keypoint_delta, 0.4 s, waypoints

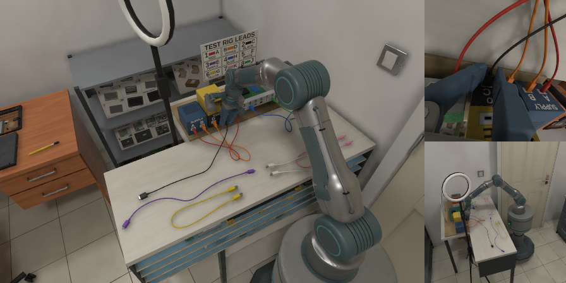R 4 825 885, -23 97 6, -89 -18 -42, 18. Base. Camera 873, -4 73 68, 100 6 0

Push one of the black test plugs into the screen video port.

R500499499514502507487497495 B500500500
